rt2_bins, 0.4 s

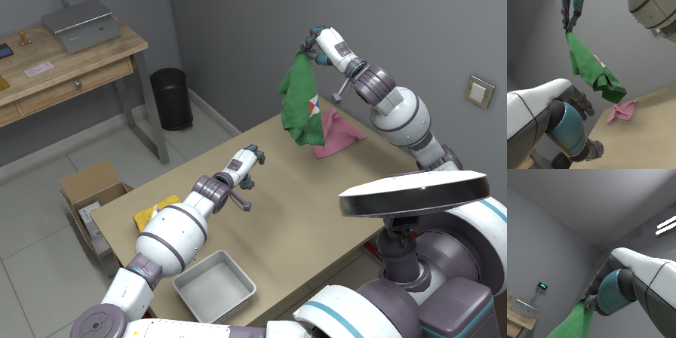R 719 -322 595, 89 -8 -44, 44 -3 90, 0, tips 20 46 154, 27 63 155, 6 59 153. L 694 -85 267, 25 -52 -82, -35 73 -58, 56, tips 21 -20 153, 30 -96 155, 6 -96 155. Base. Camera -140 536 1307, 57 -42 -70, -63 -77 -5

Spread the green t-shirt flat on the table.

0 128 128 128 128 128 128 255 128 128 128 128 128 128 128 128 128 128 128 128 128 128 128 136 128 128 128 128 128 128 128 128 128 128 128 128
